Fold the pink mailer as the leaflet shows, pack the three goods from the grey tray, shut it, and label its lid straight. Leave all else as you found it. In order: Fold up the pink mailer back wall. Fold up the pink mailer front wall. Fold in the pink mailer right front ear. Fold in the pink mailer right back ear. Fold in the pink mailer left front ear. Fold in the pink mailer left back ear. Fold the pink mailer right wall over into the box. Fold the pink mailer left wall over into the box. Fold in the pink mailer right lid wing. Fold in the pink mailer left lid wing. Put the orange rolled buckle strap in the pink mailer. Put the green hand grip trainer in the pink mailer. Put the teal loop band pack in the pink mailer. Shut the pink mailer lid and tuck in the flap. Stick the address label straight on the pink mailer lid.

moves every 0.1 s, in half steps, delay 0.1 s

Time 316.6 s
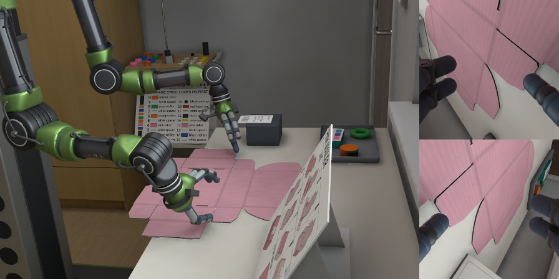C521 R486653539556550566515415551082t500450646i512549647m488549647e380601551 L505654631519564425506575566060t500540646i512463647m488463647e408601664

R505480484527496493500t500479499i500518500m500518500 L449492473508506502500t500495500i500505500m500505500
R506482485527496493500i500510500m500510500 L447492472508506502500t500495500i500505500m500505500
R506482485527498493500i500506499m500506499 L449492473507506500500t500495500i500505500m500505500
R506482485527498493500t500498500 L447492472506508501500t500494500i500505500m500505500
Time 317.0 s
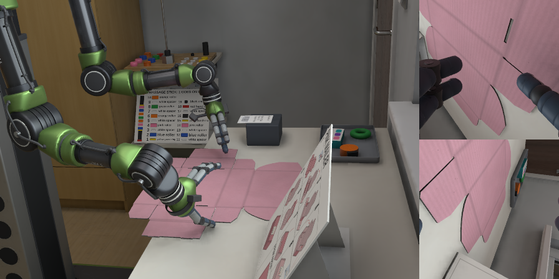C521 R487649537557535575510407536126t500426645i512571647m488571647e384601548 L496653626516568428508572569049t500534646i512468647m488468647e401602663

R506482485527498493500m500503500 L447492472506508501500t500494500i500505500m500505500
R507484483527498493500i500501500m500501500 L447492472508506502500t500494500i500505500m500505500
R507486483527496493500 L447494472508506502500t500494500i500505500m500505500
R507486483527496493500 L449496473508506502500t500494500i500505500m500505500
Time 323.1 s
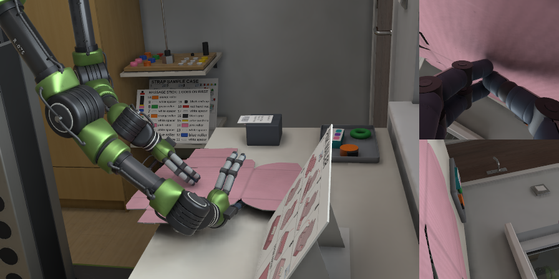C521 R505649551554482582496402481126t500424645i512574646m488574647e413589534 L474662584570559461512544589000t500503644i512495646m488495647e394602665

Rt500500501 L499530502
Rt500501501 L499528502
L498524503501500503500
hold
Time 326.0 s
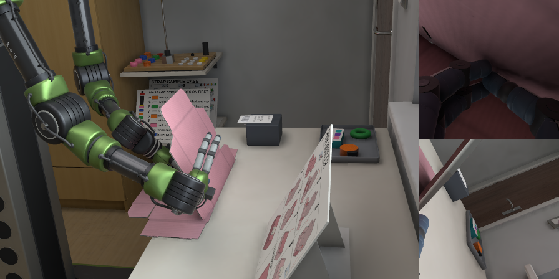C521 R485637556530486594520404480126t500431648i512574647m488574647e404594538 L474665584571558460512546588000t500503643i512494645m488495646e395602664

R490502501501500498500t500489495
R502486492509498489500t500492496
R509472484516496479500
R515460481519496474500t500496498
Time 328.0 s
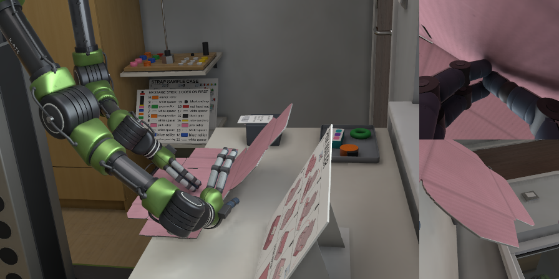C521 R499640535548482586495402482126t500425645i512574647m488574647e412587528 L474665584571558461512546588000t500503644i512494645m488495646e395602664

R415486447490504501500 L498484503502502504500
R390484487490502501500 L501476505500504512500
R375480513490502501500 L507474508500504521500
R366478529490502501500 L511482513499504530500
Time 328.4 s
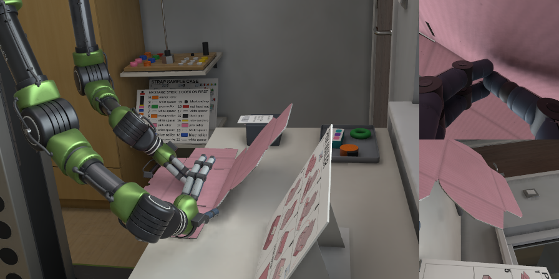C521 R481638526551489585496401490126t500425645i512574647m488574647e393597534 L474662584567563460510546588000t500503644i512495646m488495646e394602665

R366482536493500500500 L514490515498504536500
R373494544498500503500 L517496514497504537500
R382508552504500505500 L520498514496504539500
R389522561510502506500 L519498515496504539500
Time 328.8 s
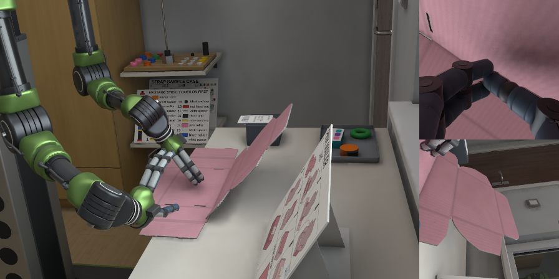C521 R458637534553493585498400493126t500425645i512574647m488574647e376602550 L477662587550575457502548588000t500503644i512495646m488495646e396602663

R393530565514502508500 L519498515496504539500m500502500
R393534570516502509500 L517498514496504539500
R396536569516502509500 L517500514496504539500
R397540567517502510500 L517500514496504539500t500499500
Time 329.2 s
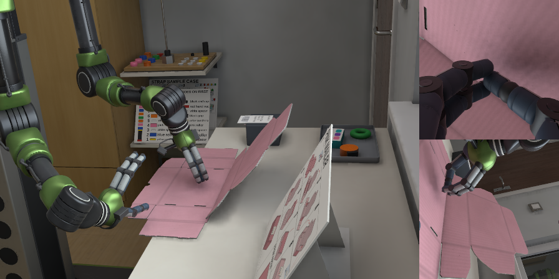C521 R441642544554489583503401485126t500425645i512574647m488574647e367602561 L479662589532583455493550587000t500504644i512495646m488496646e400602659

R402544566517500510500 L520498514496504539500
R418548570517498510500 L520500514498504540500
R443552575517496507500 L518502513499504538500m500501499
R482554587513496505500 L515506511497502533500
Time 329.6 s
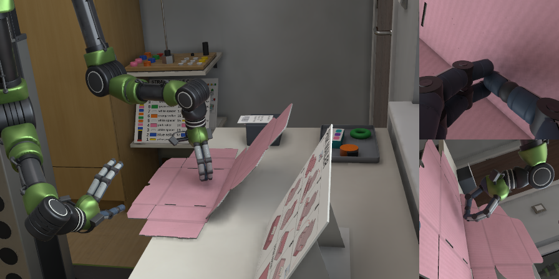C521 R424651558556482581509404473126t500425645i512574647m488574647e362600574 L483662591507588452482548586000t500504644i512495646m488496646e412600652

R518550589510494503500 L511512509497502526500
R548538569508494502500 L505518507498502515500
R562524540506494501500 L501522505
R563508511504496500500 L499526502
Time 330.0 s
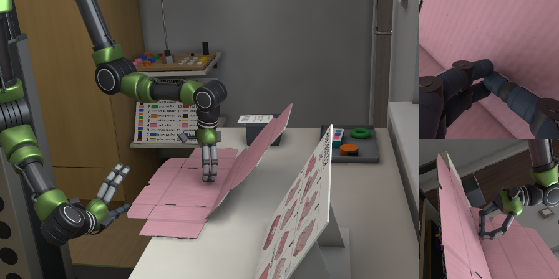C521 R428658570553478582511406468126t500425645i512574647m488574647e358600573 L484664592496587451478547585000t500504644i512495646m488496646e417598650

R554498494502496501500 L500528500
R535496492 L497522501
Lt500492497i500509497m500508497
R505500499 L498520499t500485492i500515493m500515494
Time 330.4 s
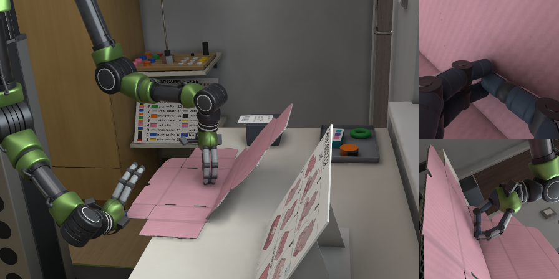C521 R437658570551477583512406467126t500425645i512574647m488574647e361601565 L484666593496587450478548585000t500501643i512495646m488494645e418598650

Lt500482490i500517491m500518492
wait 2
Lt500485491
R504500500
hold
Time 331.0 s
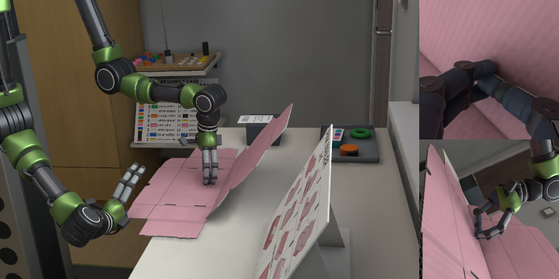C521 R437658570552478583512406467126t500425645i512574647m488574647e362601565 L484666592497587450479548585000t500498642i512497645m488495644e418598650

hold
Lt500488492i500513493m500514495
Lt500494496i500508496m500509498
Lt500501500i500502499m500504500
Lt500504502i500499501m500500502
R500488504 Lt500504501i500499500
R497470510 Lt500499499i500504498m500504500
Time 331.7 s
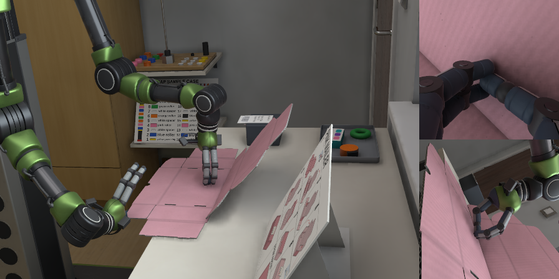C521 R437658569552478583512406467126t500425645i512574647m488574647e362601565 L484666592497587450479548585000t500500642i512495646m488495644e418598650

R500452516 Lt500491495i500511495m500510497
R508444523497498501500 Lt500484490i500516491m500516493
R521440528t500501500 Lm500516494
R534440533497498501500 Lt500485491i500515492
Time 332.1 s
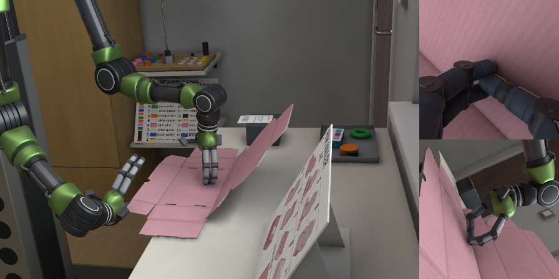C521 R437650572551479583513406468126t500423645i512574647m488574647e355600569 L484666592497587450479548585000t500499641i512497645m488495643e418598650

R543442534493500496500 Lt500486493i500513494m500515495
R548446532486500488500t500503502 Lt500489496i500510496m500511497
R553454524480500482500t500503502 Lt500493499i500508498m500508499
R555462516477500480500 Lt500497500i500505499m500505500
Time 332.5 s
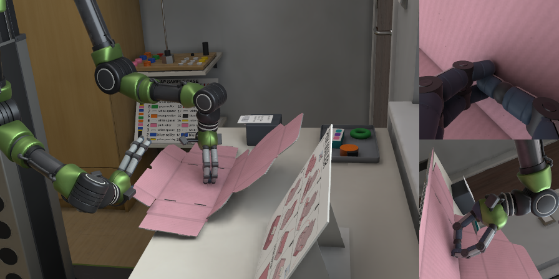C521 R444640578550482585510404474126t500423645i512574647m488574647e351599568 L484666592497587450478548585000t500498642i512496645m488495644e418598650

R558476508476500482500t500504502 Lt500501501i500502500m500503501
R561488503476498482500 L497524501t500503501i500501500m500501501
R562500501477494487500t500507503 Lt500501500i500503499m500504500
R561508498479494492500t500508503
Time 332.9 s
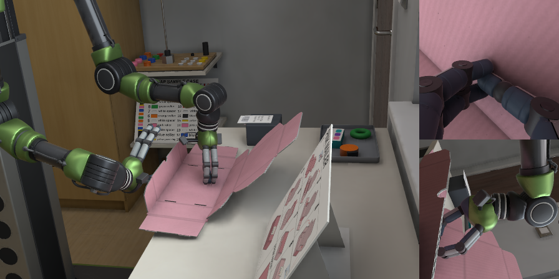C521 R451637579548490587502401487126t500421644i512574647m488574647e352600566 L485666592497587450478548585000t500498643i512495646m488494645e418598650

R555514497483494497500 Lt500501500i500504498
R543518497487496499500 Lt500500499i500505498m500506499
R530514501489496498500 Lt500499499m500507499
R516508500 Lt500498499i500505498
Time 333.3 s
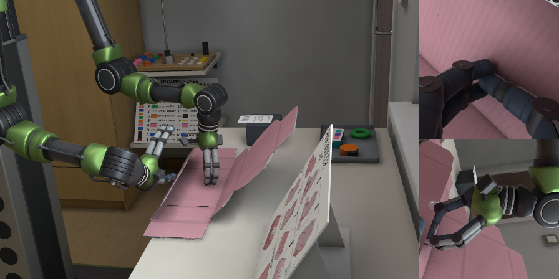C521 R460639579544498590501400498126t500429647i512574647m488574647e359601561 L485666592497587450478548585000t500500643i512495646m488493645e418598650

R496498500502502497500t500498499 Lt500497499i500506498m500508499
R475488499510506494500t500497499 Lt500496498i500506497m500508498
R457484498516508496500t500496498 Lt500495498i500507497m500509498
R450486499519508499500t500495498 Lt500495497
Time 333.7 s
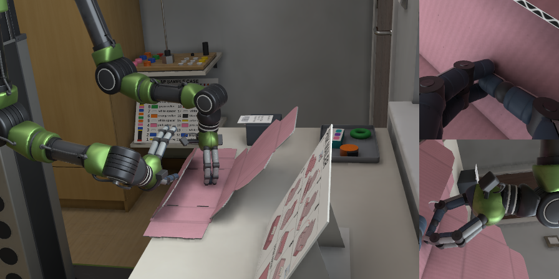C521 R460639579544498590500400497126t500430647i512574647m488574647e359601561 L485666592497587450478548585000t500499643i512496646m488494645e418598650

R447494500522508506500t500494498 Lt500494497i500508496m500510497
R447502500524506511500t500494498 Lt500494497m500511497
R453512498524504514500 Lt500499500i500503498m500506499
R455522497524500514500 Lt500504502i500499500m500503501
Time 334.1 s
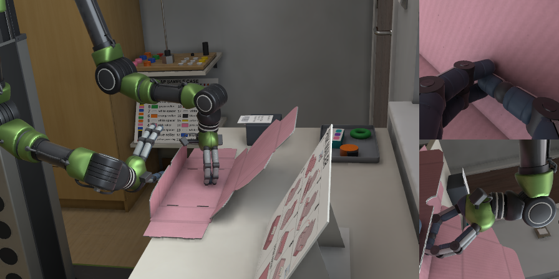C521 R451637579549488586502401485126t500425645i512574647m488574647e352600566 L485666592497587450478548585000t500499642i512496646m488494645e418598650

R455528481517500510500t500501500 Lm500502501
R450528455508498507500
R458522441494496503500t500502501 Lt500495497i500508497m500509498
R473516443482492499500 Lt500489493i500513494m500514495
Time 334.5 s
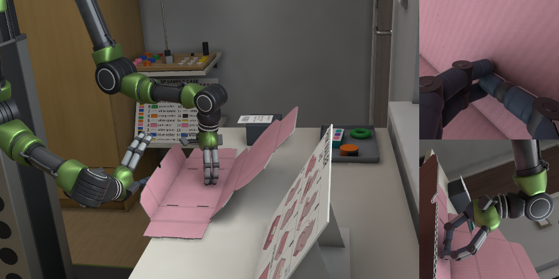C521 R442641576550482585509404474126t500424645i512574647m488574647e352599570 L485666592497587450478548585000t500500643i512495646m488493645e418598650

R488512454471488497500 Lt500488492i500513493m500515494
R498510460467486497500 Lt500488493i500513493m500516494
R502508464464486498500 Lt500488493i500513493m500516494
R503508467464486498500 Lt500488493i500513493m500517494
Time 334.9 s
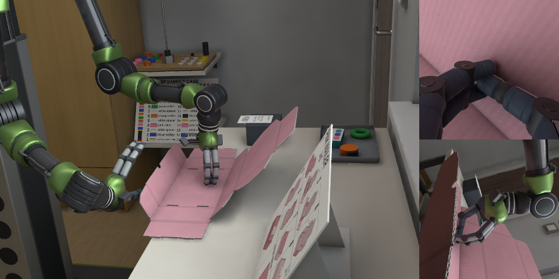C521 R439644567545493589509401488126t500425646i512574647m488574647e356600570 L485666592497587450478548585000t500498641i512497645m488494645e418598650

R501510466463486497500 Lt500487493i500514493
R500512468463486497500 Lt500487492m500518493
R501512470467488497500 Lt500490494i500512494m500515495
R501510478476490498500 Lt500496497i500507497m500510497
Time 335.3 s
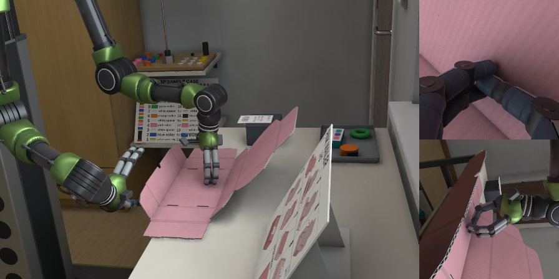C521 R439646560537513592508401511126t500425646i512574647m488574647e358601568 L485666592497587450479548585000t500497641i512497645m488494645e418598650

R500506484485494498500 Lt500502501i500502500m500505500
R500502493491498499500 Lt500506502i500498501m500501501
hold
hold
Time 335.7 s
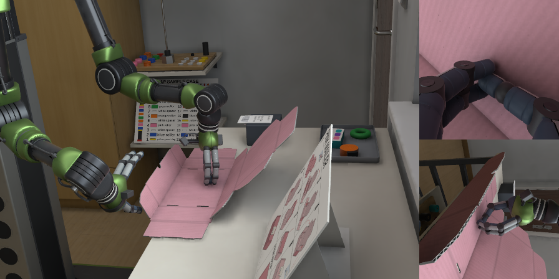C521 R438647557533524591506403524126t500425646i512574647m488574647e358601567 L485666592497587450478548585000t500500642i512496646m488493645e418598650

Lt500499499i500503498m500506499
Lt500491495i500509495m500512496
Lt500484491i500515492m500518493
hold
R499502502
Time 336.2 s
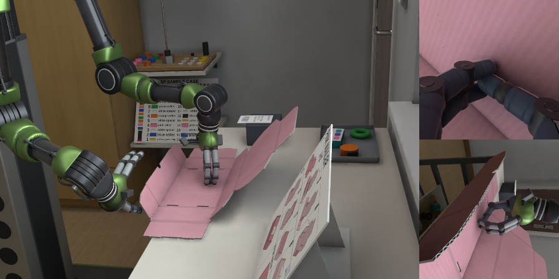C521 R438647557533525591506403524126t500425646i512574647m488574647e358601567 L485666592497587450478548585000t500497640i512497645m488494644e418598650

hold
Li500515493
R499500502 Lm500518493
Li500514493
Lt500494496i500509495m500512496
R503500499500498500500 Lt500499500i500504498m500507499
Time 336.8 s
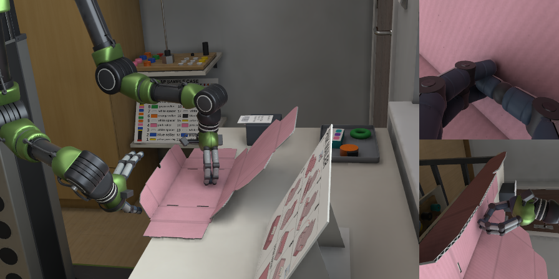C521 R438648557533525591506403524126t500425646i512574647m488574647e358601568 L485666592497587450479548585000t500497641i512498645m488494644e418598650

R508498493500496500500 Lt500506502i500498500m500502501
R520496486500494500500 Lt500506503i500498501m500501502
R538490483503492499500 Lt500505502i500498501
R552486482506492501500 Lm500502501
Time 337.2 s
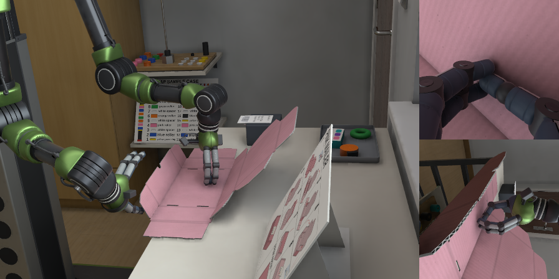C521 R441647555531524592505403524126t500425646i512574647m488574647e362601564 L485666592497587450478548585000t500500642i512496646m488493645e418598650

R563480488509490501500 Lt500504501
R563476495512490500500
R562474508512488500500 Lt500496497i500506497m500509498
R559476522513488498500 Lt500487493i500512494m500515495
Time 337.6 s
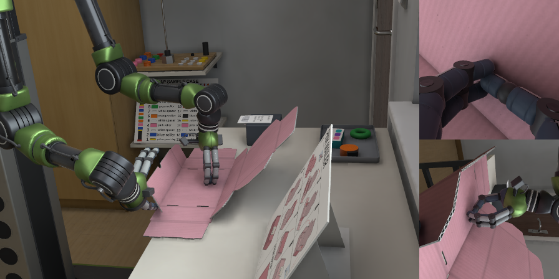C521 R451644554525519595504402518126t500425646i512574647m488574647e369602557 L485666592497587450478548585000t500501642i512496646m488493645e418598650

R551482536513488498500 Lt500485491i500514492m500518493
R542488547513488498500 Lt500486492
R530496556513490498500t500501500
R520506562513492498500 Lt500488493i500513493
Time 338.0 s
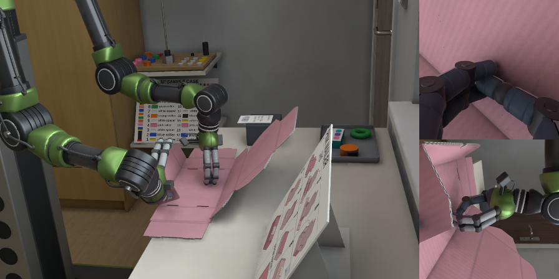C521 R459641560518511598503401511126t500424645i512574647m488574647e377602552 L485666592497587450479548585000t500497640i512498645m488494644e418598650

R506514561513494498500
R492522558511496497500 Lt500487493i500514493
R481526549511496497500 Lt500493497i500508496m500512496
R473526542511496497500 Lt500499500i500503499m500508499
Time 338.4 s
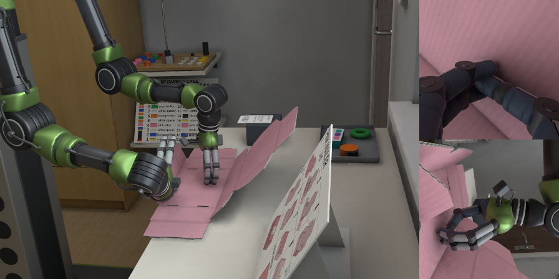C521 R460643571514504599501400504126t500425645i512574647m488574647e378602553 L485666592497587450479548585000t500497640i512498645m488494644e418598650

R472524532508496498500 Lt500505503i500499501m500503501
R474520522507496500500 Lt500506503i500498501m500502501
Lm500502501
R500502500500500500500 Lt500505502
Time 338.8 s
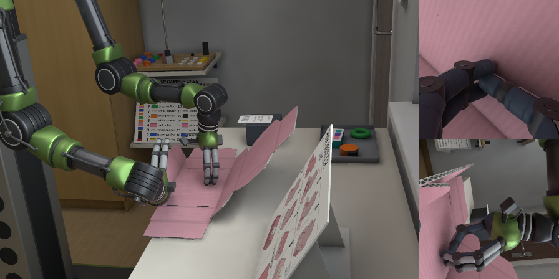C521 R456647576512498599500400498126t500426646i512574647m488574647e375602554 L485666592497587450478548585000t500500642i512496646m488493645e418598650

R517490487495502501500 Li500498500
R533480471492504502500t500498499 Lm500502501
R536474449487506502500 Lt500504501
R528476435486508504500
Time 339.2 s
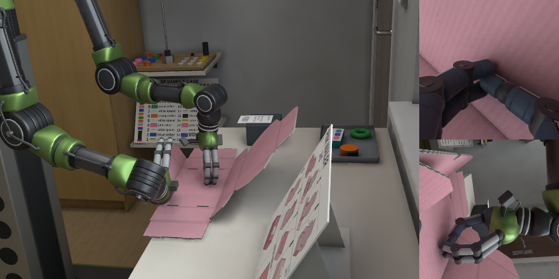C521 R460645572514503599500400503126t500425645i512574647m488574647e378602553 L485666592497587450478548585000t500500642i512496646m488493645e418598650

R505480427484510504500 Lt500505502
R494486423486510501500 Lt500505502i500498501
R501496418492508486500
R520506413501504470500
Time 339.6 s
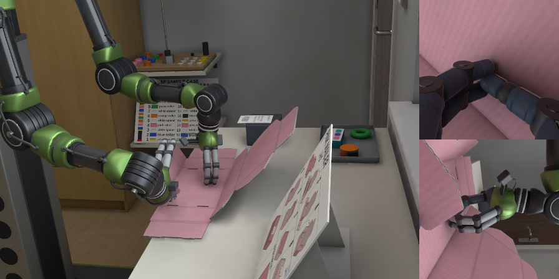C521 R461642558519511597500401511126t500425645i512574647m488574647e379602551 L485666592497587450478548585000t500502642i512495646m488493645e418598650

R534512409506500462500 Lt500499500i500502499m500506500
R541516408507500460500 Lt500491495i500509495m500512496
R546518413508500463500 Lt500484491i500515492m500518493
R553518420506502466500
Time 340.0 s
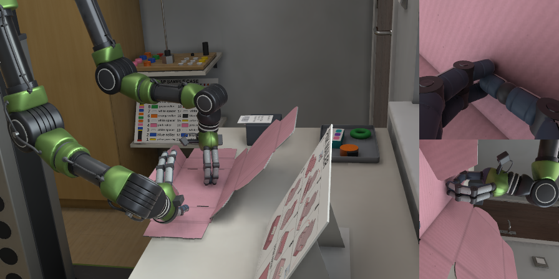C521 R467644543521503598479402507126t500425645i512574647m488574647e386600544 L485666592497587450478548585000t500499641i512496645m488494645e418598650

R571518433501502478500 Li500514493
R587518453498502487500 Lt500488493
R591516486
R582514517498500499500
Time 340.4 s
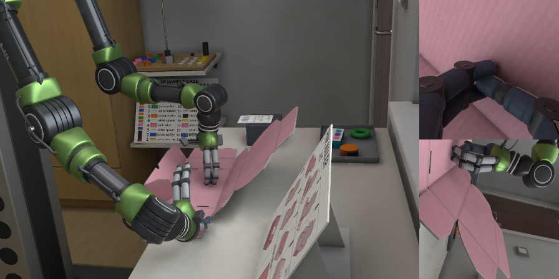C521 R480647532522498598466406506126t500425645i512574647m488574647e401593529 L485666592497587450478548585000t500497640i512497645m488494644e418598650

R558510543502500501500 Lt500487493i500515492m500517493
R536506551502500501500 Lt500493497i500509496m500512496
R516502537 Lt500499500i500504498m500507499
R505500519500500500500 Lt500505503i500499501m500502501
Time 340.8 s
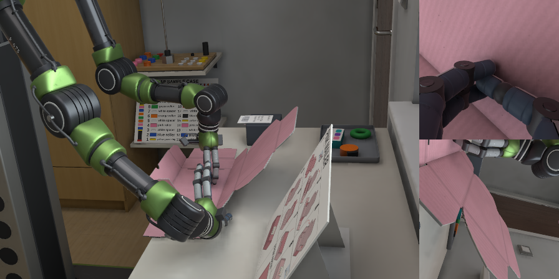C521 R490649539521497598466406504126t500425645i512574647m488574647e413586526 L485666592497587450479548585000t500498641i512497645m488494645e418598650

Lt500506503i500499501
Lt500505502i500499500m500502501
hold
R495498501
R471490506500504500500 Lt500495498i500506497m500509498
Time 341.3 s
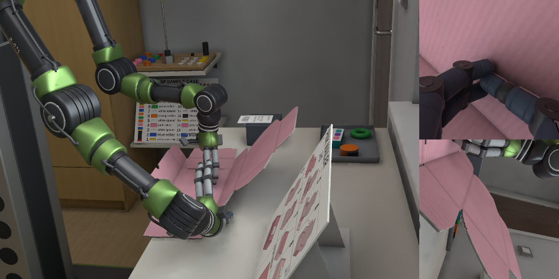C521 R490649539521497598466406504126t500425645i512574647m488574647e413586527 L485666592497587450478548585000t500501642i512495646m488493645e418598650

R449480512501508503500 Lt500487493i500513494m500515495
R443468523504510509500 Lt500485491i500515492m500518493
R455458530506512517500 Li500515492
R470456540510514527500
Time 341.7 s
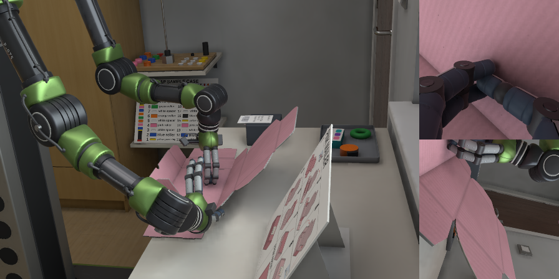C521 R483645541526497597469405505126t500424645i512574647m488574647e398596536 L485666592497587450478548585000t500497640i512497645m488494645e418598650

R483460550512514532500t500501501 Lt500488493
R495468557514514536500 Lt500491495i500512494m500515495
R505478563513512533500 Lt500497498i500507497m500510497
R512492567513508526500t500502501 Lt500503501i500502499m500505500
